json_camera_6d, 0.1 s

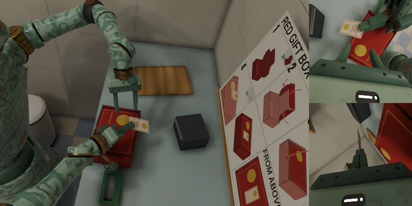R -86 80 929, 67 -40 63, -45 46 77, 0. L -103 17 956, 2 90 44, -97 12 -21, 56. Base. Camera 919, 9 -63 -77
{"right": {"position": [-0.086, 0.080, 0.929], "rotation": [0.591, 0.797, -0.128, -0.449, 0.456, 0.768], "gripper": 0.000}, "left": {"position": [-0.103, 0.017, 0.956], "rotation": [0.239, 0.427, -0.872, -0.971, 0.119, -0.207], "gripper": 0.056}, "base": [0.000, 0.000, 0.000]}

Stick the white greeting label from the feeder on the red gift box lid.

{"right": {"position": [-0.131, 0.085, 0.928], "rotation": [0.529, 0.826, -0.194, -0.476, 0.479, 0.737], "gripper": 0.000}, "left": {"position": [-0.103, 0.017, 0.956], "rotation": [0.239, 0.427, -0.872, -0.971, 0.120, -0.207], "gripper": 0.056}, "base": [0.000, 0.000, 0.000]}
